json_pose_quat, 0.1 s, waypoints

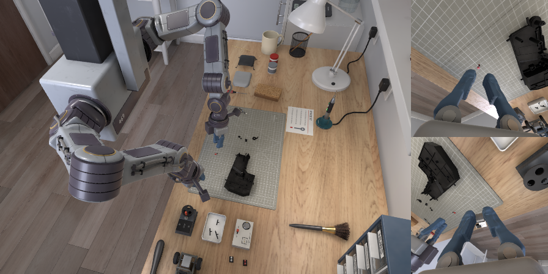R 320 -142 103, 14 35 -93, -46 -81 -37, 10. L 339 53 63, 0 -13 -99, 60 -79 11, 12. Base. Camera 493 -599 879, -19 62 -76, 97 25 -4
{"right": {"position": [0.320, -0.142, 0.103], "rotation": [0.189, -0.950, 0.249, -0.022], "gripper": 0.010}, "left": {"position": [0.339, 0.053, 0.063], "rotation": [0.064, 0.947, 0.316, -0.019], "gripper": 0.012}, "base": [0.000, 0.000, 0.000]}

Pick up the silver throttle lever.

{"right": {"rotation": [0.184, -0.951, 0.247, -0.020], "gripper": 0.000}, "left": {"position": [0.336, 0.046, 0.041], "rotation": [0.005, 0.888, 0.459, -0.001]}}
